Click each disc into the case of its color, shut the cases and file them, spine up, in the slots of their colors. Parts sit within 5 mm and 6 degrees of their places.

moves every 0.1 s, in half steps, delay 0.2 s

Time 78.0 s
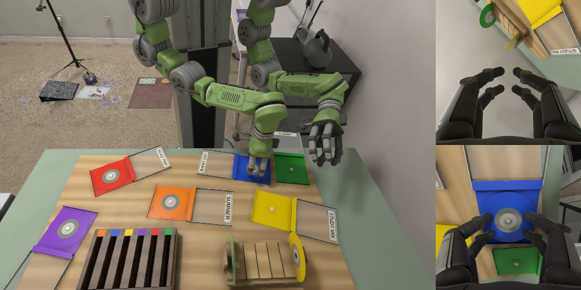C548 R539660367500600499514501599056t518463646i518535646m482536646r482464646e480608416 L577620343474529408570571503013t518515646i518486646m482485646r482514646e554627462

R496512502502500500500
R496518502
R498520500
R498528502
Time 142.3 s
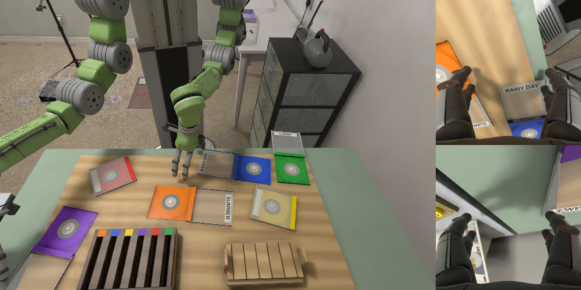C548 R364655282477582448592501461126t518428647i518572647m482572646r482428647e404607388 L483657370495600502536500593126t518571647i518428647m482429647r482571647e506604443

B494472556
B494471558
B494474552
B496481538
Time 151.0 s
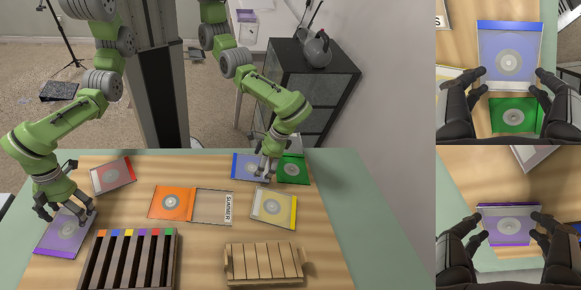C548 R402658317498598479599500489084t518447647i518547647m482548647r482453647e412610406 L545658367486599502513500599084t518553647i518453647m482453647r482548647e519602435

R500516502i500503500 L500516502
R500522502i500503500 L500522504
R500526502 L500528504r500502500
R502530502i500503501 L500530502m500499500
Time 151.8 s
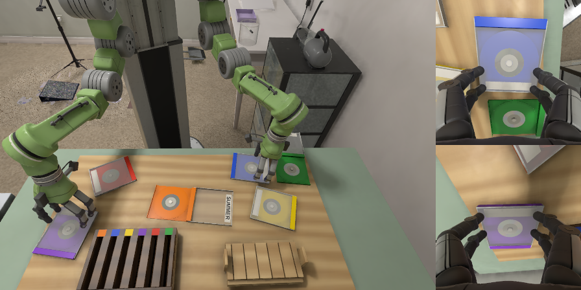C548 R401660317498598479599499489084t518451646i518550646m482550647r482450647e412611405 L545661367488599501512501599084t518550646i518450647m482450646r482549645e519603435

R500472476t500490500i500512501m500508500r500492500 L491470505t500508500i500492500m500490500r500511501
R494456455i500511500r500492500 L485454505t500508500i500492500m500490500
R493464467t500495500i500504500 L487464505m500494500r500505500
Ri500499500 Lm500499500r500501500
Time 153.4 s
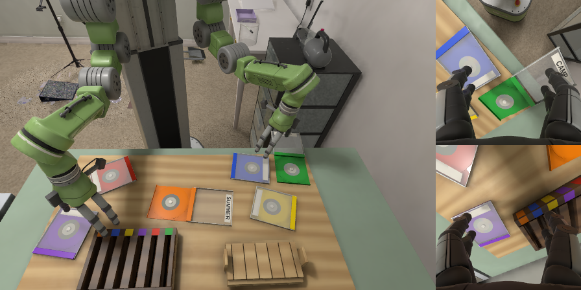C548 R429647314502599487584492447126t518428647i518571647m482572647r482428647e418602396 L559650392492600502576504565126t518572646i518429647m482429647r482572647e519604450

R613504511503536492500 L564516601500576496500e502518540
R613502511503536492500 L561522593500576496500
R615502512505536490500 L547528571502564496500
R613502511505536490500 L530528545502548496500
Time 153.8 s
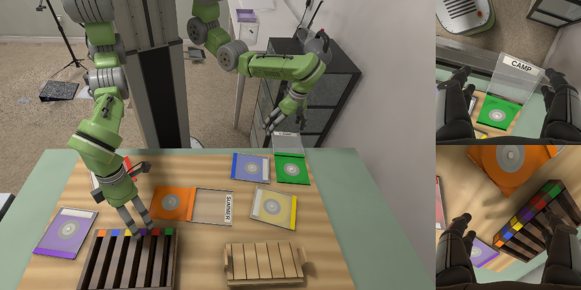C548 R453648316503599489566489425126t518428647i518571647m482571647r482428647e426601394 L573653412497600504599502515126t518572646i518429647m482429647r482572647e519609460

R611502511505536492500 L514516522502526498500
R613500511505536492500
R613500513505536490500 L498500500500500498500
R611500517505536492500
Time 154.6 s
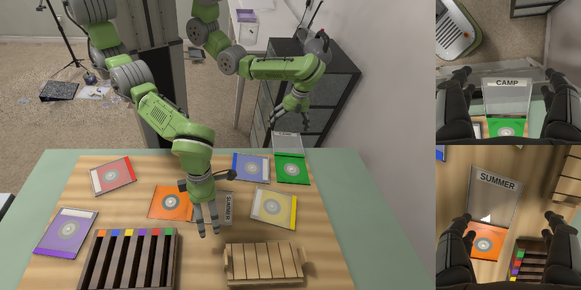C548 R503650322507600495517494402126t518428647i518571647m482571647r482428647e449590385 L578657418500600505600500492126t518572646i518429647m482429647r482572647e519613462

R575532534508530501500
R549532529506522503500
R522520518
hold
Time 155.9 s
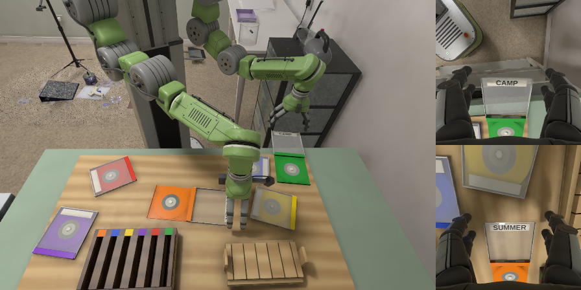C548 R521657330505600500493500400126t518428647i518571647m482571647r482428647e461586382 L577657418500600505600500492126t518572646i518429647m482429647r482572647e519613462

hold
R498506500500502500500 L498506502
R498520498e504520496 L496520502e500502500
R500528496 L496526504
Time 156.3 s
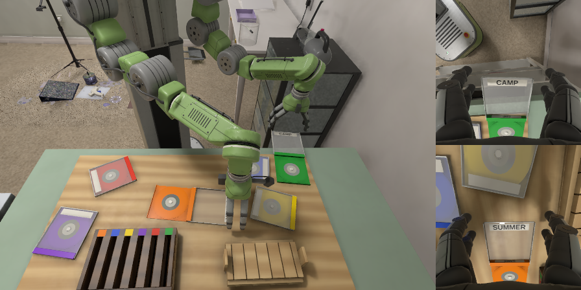C548 R521658329505600500493500400126t518428647i518571647m482571647r482428647e461586382 L577658418500600505600500492126t518572646i518429647m482429647r482572647e519613462

R498528498 L496524502
R498518500 L498518500
R498512502 L498512502
R498504502t500505500i500496500m500495500r500505500 L498504502t500494500i500505500m500505500r500495500
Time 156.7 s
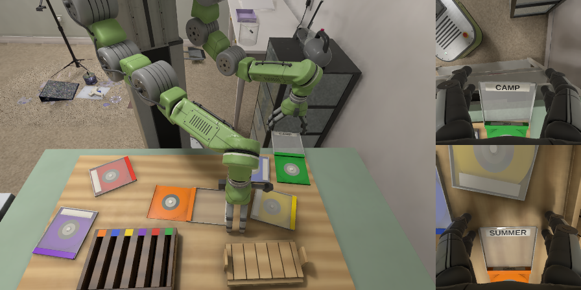C548 R521663329505600500493500400126t518428647i518571647m482571647r482428647e462590381 L577663418500600505600500492126t518572646i518429647m482429647r482572647e518615463

R498504502i500491500m500491500r500509500 L498502502r500490500
R498504502t500504500i500495499m500495500r500505500 L498502500t500495500i500504500m500504500r500496500
Rt500503499i500498499m500494500r500506500 Lt500497500i500504500m500504500r500497499
Rt500502500i500498500m500494501r500507501 Li500504500m500499500r500502500
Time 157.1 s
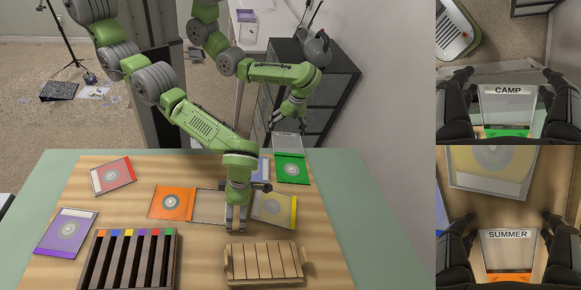C548 R521664329505600499493500400115t518433647i518564647m482568646r482431646e462590381 L577664419500600505600500492116t518566647i518434647m482433647r482565647e518615463

Rt500502500i500498500m500494501 Lt500498500m500499500r500501500
R498500502t500503500r500506501 L498496500t500500501m500504501r500496501
R498494502500502500500t500502501i500495501m500491502r500509502 L498492502498500500500t500498501i500504501m500509501r500491501
R498484502500502504500t500502501i500494501m500491502r500510502 L498484502496500500500t500499500i500500499m500501500r500499500
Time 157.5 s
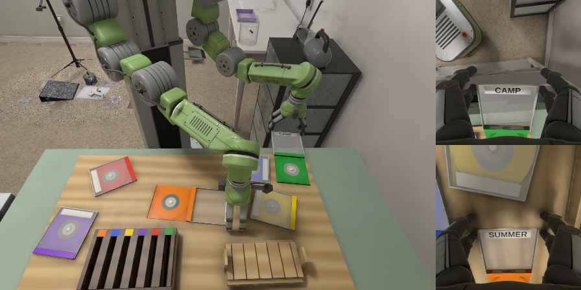C548 R521664329505600499493500400110t518436647i518562647m482567646r482434646e462590381 L577664418500600505600500492110t518563647i518438647m482434647r482565647e518615463

R498474502499500506500m500492502r500508502 L498474502494500499500t500498500i500503501m500503501r500497501
R494458503501500510500 L498460498490500501500t500498500i500504500m500505501r500495501e504496502
R488444503501500514500 L497448494486500503500t500497500i500505500m500507501r500494501
R478436502500500516500 L498436484484500502500t500498500i500504500r500494501
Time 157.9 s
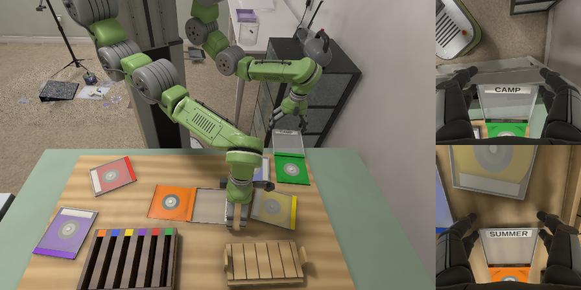C548 R521660329501600500492500400103t518438648i518557648m482565646r482436646e463588381 L577661418500600501600500492106t518562647i518440647m482434647r482564647e517615463

R465432505502500518500 L495432473484500500500
R453434505502500518500 L494434459482500500500t500503499i500494499m500503500r500497500
R441438506502500518500 L493438445482500502500
R431450507502500518500 L492446435484500502500m500504500
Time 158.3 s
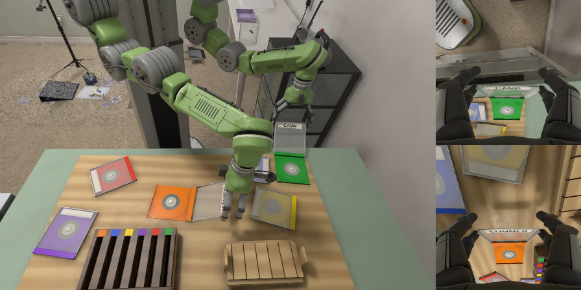C548 R514645329488599500492499400102t518438648i518557648m482565647r482436646e464578381 L577646412499599488600500492101t518560647i518443647m482435646r482564647e518609463

R423462506502500518500 L491458427484500502500m500505501r500496500
R415474506 L492470421488500501500i500499500m500505501r500495500
R409482507502500500500 L491482415500500500500m500506501
R405496508501500490500 L489492412510500499500r500494501
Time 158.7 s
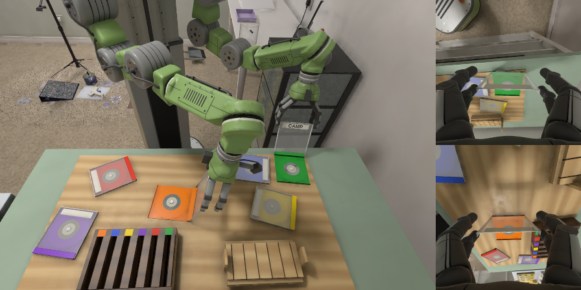C548 R498636331478597501492499400102t518438648i518557648m482564647r482436646e457578384 L575637396498597477600501492108t518562646i518438646m482435646r482565646e523604457

R407508509500500484500 L489502412516500498500m500507501
R411522507500500480500 L492516417521500496500r500493502
R417534508500500478500 L494528421522500496500
R427542509500500478500 L497538429522500496500m500508502r500492502
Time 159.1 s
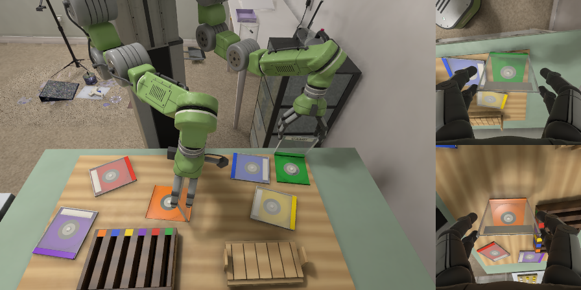C548 R480637332489599500492499400102t518438648i518557648m482564647r482436646e440584393 L574637378498599489600501492109t518562646i518438646m482436646r482565645e528598442

R439550510498498476500 L500544440522502496500r500492502
R451552509498498476500 L503548452522502496500r500492502
R463552508500498478500 L504550462521502496500m500509502r500491502
R473546505500500482500 L503546474519500496500m500510502
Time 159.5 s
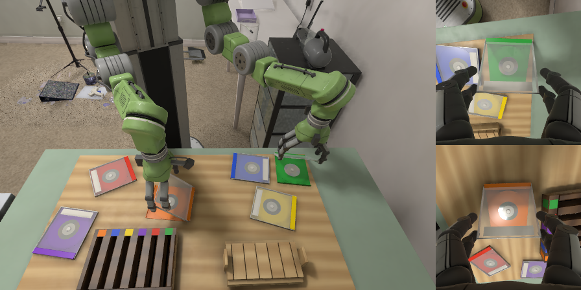C548 R467647333507600499493499400102t518438648i518557648m482565647r482436646e427597402 L574647364500600507600501491109t518562646i518438646m482435646r482564646e532592425

R479540504499500486500 L504540484514500497500r500491502
R485532505499500488500 L503532490510502497500m500511502
R494520503499500492500 L502522496506502497500r500490502
R496510504 L500510500502500498500m500512502
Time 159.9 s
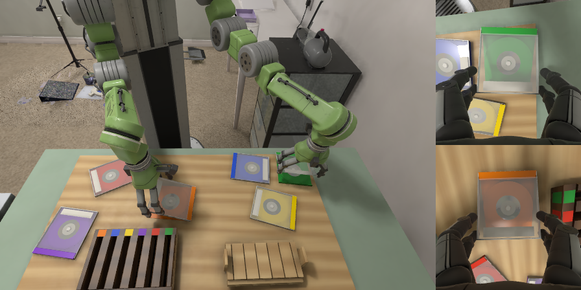C548 R463656334519598499494500400102t518438648i518557648m482565647r482436646e422602406 L574655360501598519600501491109t518562646i518438646m482436646r482564646e535587415

hold
R500502502500500500500 L500500504500500500500r500489502
R500500502 Lm500513502
hold
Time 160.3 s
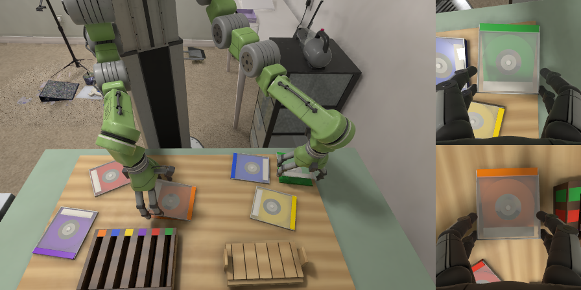C548 R462657334521598498494500400103t518438648i518557648m482565647r482436646e421603407 L574657359502598521600500491109t518562646i518438646m482436646r482564646e535586413

Lr500488502
Rm500494501r500505501 Lt500503500i500497500m500510503r500491503
R500500502m500498500r500502500 Lt500507500i500492500m500505504r500497503
Rt500499500i500501500m500501500r500499500 Lm500504504r500498503
Rt500498500i500502500m500501500r500499500 Lm500503503r500498502
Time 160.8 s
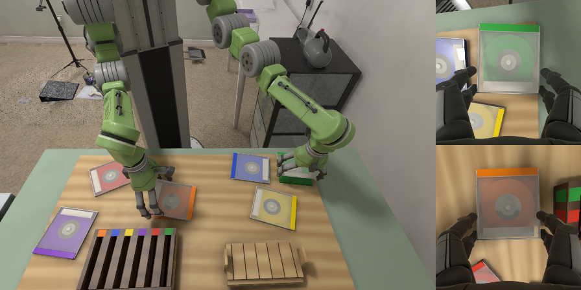C548 R462657334521598498494499400103t518438648i518557648m482565646r482436646e421603407 L574657359502598521600500491116t518566646i518434646m482436647r482565647e535586413

R500500502t500497500i500503500m500502500r500498500 Lm500502502r500499502
Rt500497500i500503500m500502500r500498500 Lm500501501r500499501
Rt500495500i500507500m500504500r500496500 Lm500499500r500500501
Ri500509499m500502500 Lm500499499r500500499
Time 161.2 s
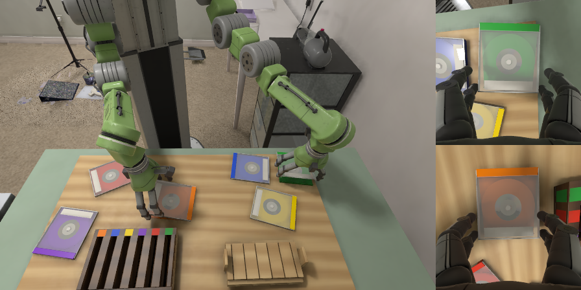C548 R462658334521598498494500400108t518435648i518559648m482567646r482433646e421603407 L575657359502598521600500491124t518570646i518430646m482435649r482566649e535586413

Rt500497499i500508499 Lm500498499r500501499
Lm500497498r500502498
Lm500496498r500503498
Ri500501500
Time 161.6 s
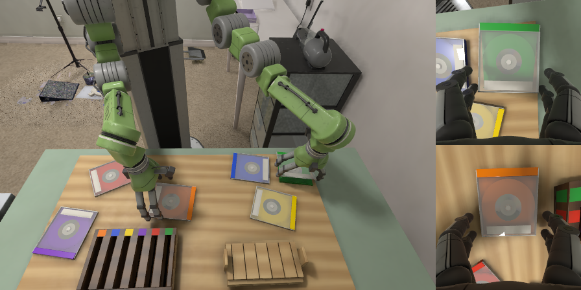C548 R462658334521598498494500400121t518431647i518568647m482570646r482430646e421603407 L575657359502598521600500491124t518570646i518430646m482433648r482567648e535586413

Rt500499500e502506496
Ri500501500 L498500502r500501500
R498500502
L500498502
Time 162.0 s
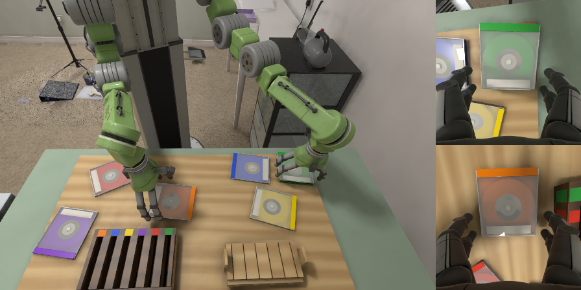C548 R462658334521598498494500400124t518430647i518570647m482570646r482430646e421604407 L574657359502598521600500491124t518570646i518430646m482430647r482569646e535586413

Rt500503500i500498500m500496501r500504501 L500500504t500496500i500504500m500502500r500497500
R500500502t500509500i500492500m500490501r500510501 L500500504498500500500t500491500i500509500m500508500r500491500
R502500502500500502500t500512499i500489499m500487500r500513500 L497500506496500500500t500488500i500513500m500511500r500488500
R502500502502498504500t500510500i500490500m500489500r500512500 L497500506496500500500t500491500i500512500m500511500r500489500
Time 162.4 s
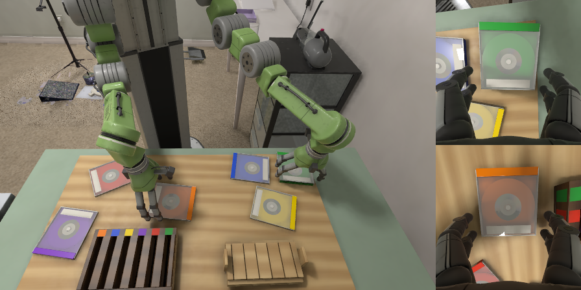C548 R462658334521598498494500400117t518434647i518567647m482566647r482434647e421604407 L575657359502598520600500491115t518565646i518434646m482434647r482566647e535587413

R500500502502498504500t500506500i500489500m500490500r500511500 L499502506496500502500t500494500i500511500m500511500r500489500
R500500502500500504500t500504500i500495500m500495500r500505500 L500502504496500502500t500496500i500506500m500504500r500495500
R502500502500500504500t500505500i500496500m500496500r500504500 L500502504496500500500t500495500i500504500m500504500r500495500
R502500502500500504500t500500501 L500500504496500500500t500504500i500504500m500503500
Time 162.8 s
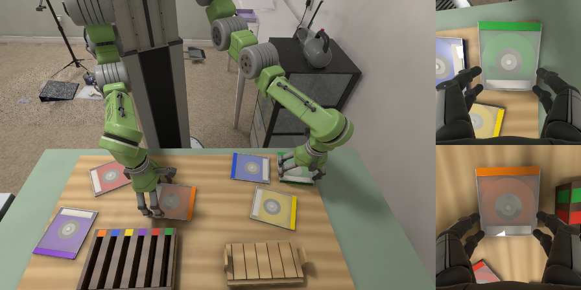C548 R462658334518598499494500400093t518445647i518554647m482552647r482448647e422604406 L575658360501598517600500491091t518555646i518448646m482446647r482553647e535589415

R500500502500500504500t500500501i500491500m500491500r500509500 L498500504496500500500t500499501i500510500m500511500r500489500
R500500500500500504500t500499500i500499500m500499500r500501500 L498500504496500502500t500498500i500500501m500502500r500499500
R500500500t500502499i500499500m500499500r500501500 L498502504496500502500t500495500i500502500m500503500r500498500
R500506502500500502500t500504499m500503500r500496500 L500506504i500496500m500497500r500504500
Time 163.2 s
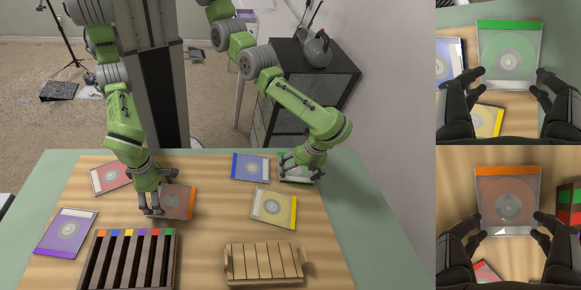C548 R463659334515599499494500400087t518446648i518549647m482547647r482453647e423604406 L575658360502599515600500491085t518555647i518454646m482452647r482546647e534591417

R500512502 L500512502r500503500
R500518502m500502500 L500516502i500497500
R500524504m500502500 L498522504m500498500r500503500
R500530502m500503500r500497500 L498528504r500504500
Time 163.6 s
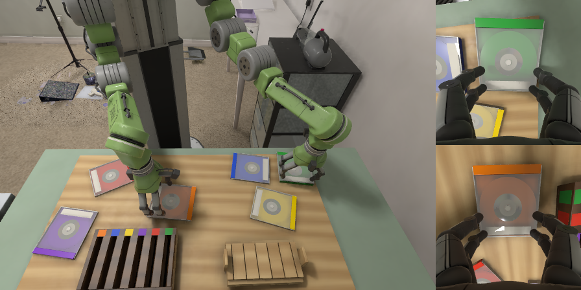C548 R463660334514599499494500400084t518450646i518550647m482549647r482451646e423604405 L575660360501599513600500491084t518551647i518451647m482451647r482548647e534592418

R500532504 L498530504m500498500
R500534504
R500530502r500497502 Lm500498501r500505501
R500514502r500496502 L498510502
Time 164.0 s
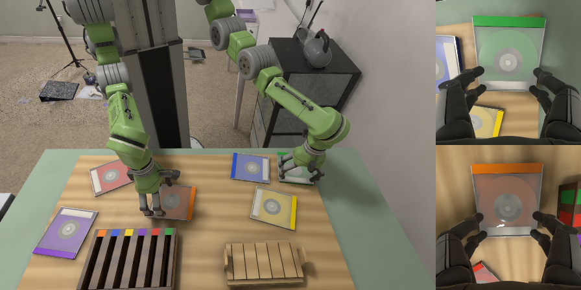C548 R463661334513599498494499400084t518450646i518550647m482550646r482451645e424604404 L575661360501599511600500491085t518551647i518450647m482450646r482548646e535592417

R502494502t500498500i500502499m500505500r500494502 L496490504t500501500i500498500m500496501r500507500
R508474501t500493500i500507499m500511500r500487501 L499472510t500507500i500492500m500489501r500514500
R512458501t500492500i500508500m500512500r500488500 L498456518t500508500i500492500m500491500r500512499
R508464505m500505500r500495500 L498462518m500496500r500504500
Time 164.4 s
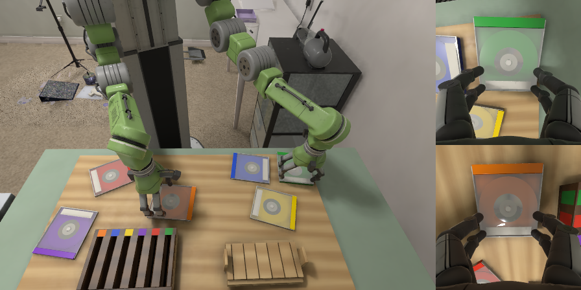C548 R464659333513599500494500400089t518447647i518552646m482554646r482445647e424603404 L575659360501599513600500491089t518553647i518448647m482445647r482556647e534592418

R499484506r500501500 Lr500498500
Rm500498500
R500500500
hold
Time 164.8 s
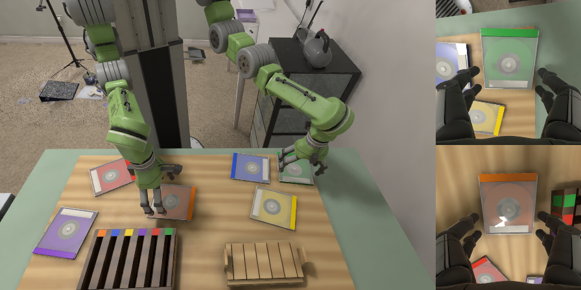C548 R464654334514599499494500400101t518442647i518558647m482560646r482441647e424601404 L575654362501599513600500491100t518559647i518442647m482441647r482559646e534591420

Re505532490
Re505532490
Re503526490 L497498506
Re505524490
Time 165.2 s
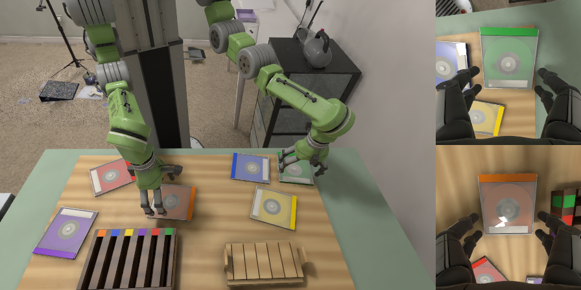C548 R465654334514599499494500400101t518442646i518558647m482559646r482441647e424602404 L575654362501599514600500491101t518559647i518442647m482441647r482559646e534591420

Re505524490
Re503524490
hold
R514488503500490502500t500494500i500506500m500505500r500494500e511520487 L485494511498494498500e502496498
R541466508498474504500t500488500i500512500m500511500r500489500 L463482528492482495500e468526539
R573454511496460504500t500489500i500512500m500511500r500489500e518494486 L439478546488472495500e449546565
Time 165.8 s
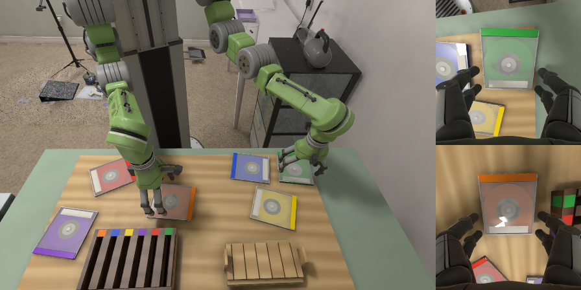C548 R465654334514599499495500400101t518441647i518559647m482559646r482441647e425604403 L575654362501599514600500491101t518559647i518442647m482441647r482559646e533591420

R597456516493454505500m500507500 L422480558488468495500
R611466517495452508500t500498500 L415486564490470497500
R617472516497452506500 L413488564490470497500
R619478516498452504500 L413490564492470499500
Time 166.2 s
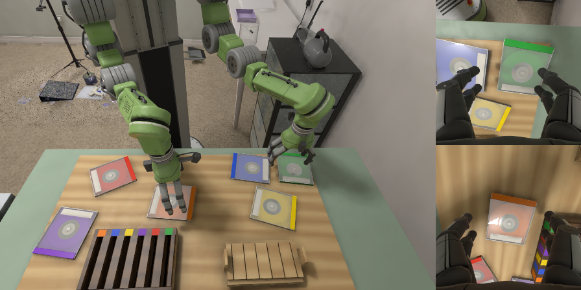C548 R482646336510600499524497403126t518429647i518572647m482571646r482429647e435600398 L561650372503600506599496511101t518559647i518442647m482441647r482559647e520600437

R619484518496454504500 L413494564492470501500
R619488518496452504500 L413494564490470501500e447518587
R617492518498452504500 L413494564490468501500
R619500518498450504500 L420496556490470501500
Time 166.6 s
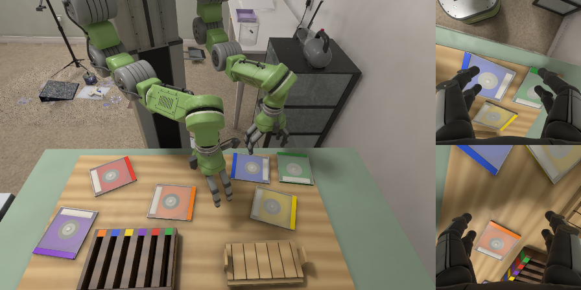C548 R507642339505600500557497418126t518429647i518572647m482571646r482429647e452594391 L543648385505600498594496533101t518559647i518442647m482441647r482559647e507605456

R619510516498450502500 L439496544492472501500
R601526512498454502500 L459500530494480501500
R567536509498462502500
R536534506500474500500 L494500503
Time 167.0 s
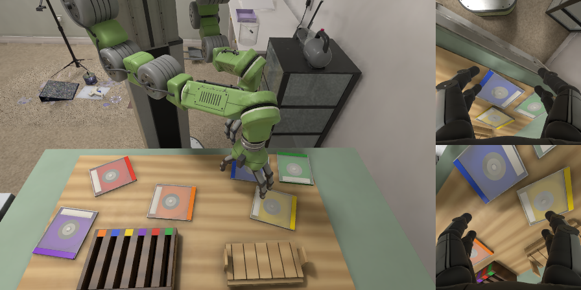C548 R533643343501600501583500444126t518429647i518572647m482571647r482429647e471586387 L528647395506599492585499552101t518559647i518442647m482441647r482559647e500606471

R512518499
Le506530484
R496498500498500498500 Le506530484
Le504530484
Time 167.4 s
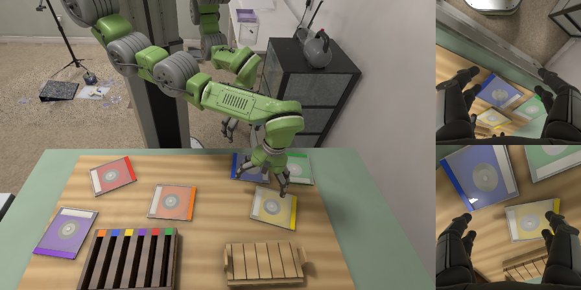C548 R540649344499600501590501457126t518429647i518572647m482571647r482429647e476585386 L527647396506599491584500554101t518559647i518442647m482441647r482559647e500606472

Le504530484
hold
hold
Le505516490 B501500504
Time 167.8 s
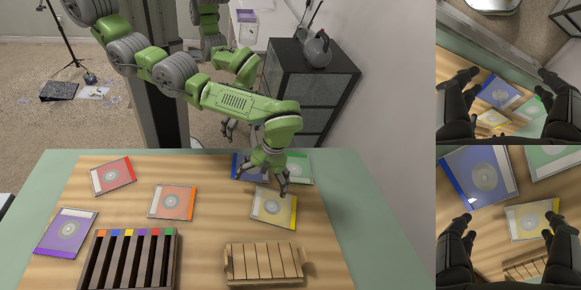C548 R540649344500600500590500457126t518429647i518572647m482571647r482429647e475586386 L527647396506599491584500554101t518559647i518442647m482441647r482559647e500607472

R496498502 Le505516490 B502498516
Le505516490 B504496534
Le505516490 B505494550
Le505516490 B507494561
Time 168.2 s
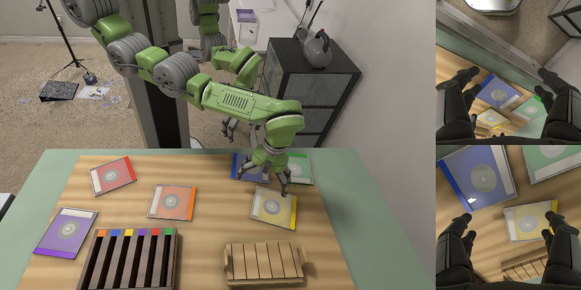C548 R544648346500600500592500460126t518429647i518572647m482571647r482429647e479586386 L529647398506599492583500556101t518559647i518442647m482441647r482559647e500607473

B507493566
B508493566
B507494560
B506495550
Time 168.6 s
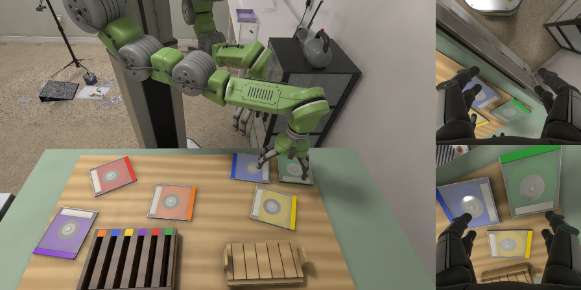C548 R564649362500600500597500477126t518429647i518572647m482571647r482429647e493586390 L540647410507599493571500570101t518559647i518442647m482441647r482559647e497607479

B504496535
B502498518
Le507516491
Le507516491
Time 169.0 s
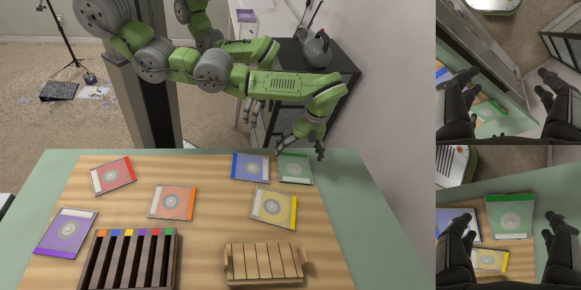C548 R577649376499600500600501491126t518429647i518572647m482571647r482429647e501586394 L547647420508599494561500579101t518559647i518442647m482441647r482559647e495607482

Le507516491
Le507516491
hold
hold
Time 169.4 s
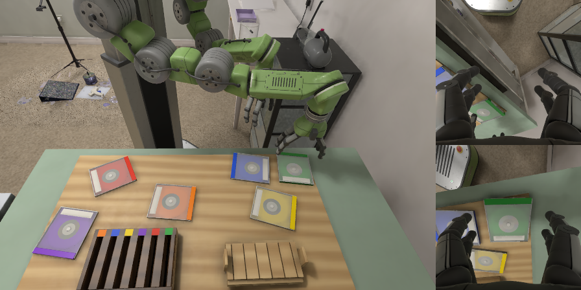C548 R577649376500600500600500491126t518429647i518572647m482571647r482429647e501586394 L547647421508599494561500579101t518559647i518442647m482441647r482559647e495607482

R496480500
R496468502
R496504502
R496550502
R496562500
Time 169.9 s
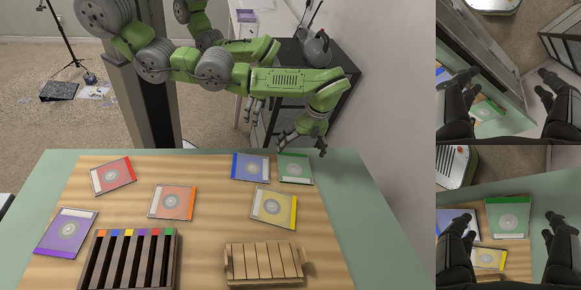C548 R577645376500600500600500491126t518429647i518572647m482571647r482429647e501585394 L547647421508599494561500579101t518559647i518442647m482441647r482559647e495607482

R498546500
R498524500
hold
R498498502
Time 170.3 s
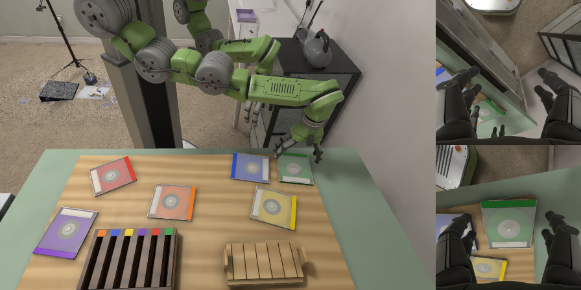C548 R576657376499600500600501491126t518429647i518572647m482571647r482429647e501589394 L547647421508599494561500579101t518559647i518442647m482441647r482559647e495607482

hold
R498502500
R498516500500500498500
R498530502
